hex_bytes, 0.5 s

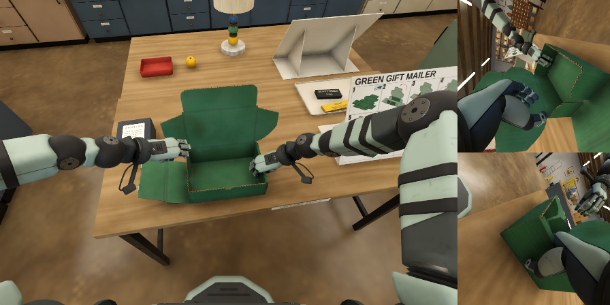R 107 641 374, -9 98 20, -99 -6 -13, 3, tips 13 32 103, 20 47 104, 2 48 104, -10 49 102. L -151 524 361, 8 90 43, -96 19 -22, 28, tips 13 -23 103, 18 -62 105, 4 -64 104, -10 -64 102. Base. Head 0 54. Camera 665, 0 81 58, 100 0 0

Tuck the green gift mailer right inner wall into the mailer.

8028067FD800800800FFF800800800800800800800800800800800800826CF36859A89FA5888FD7F386481F8007F780D8017F780D800800800800800800800800
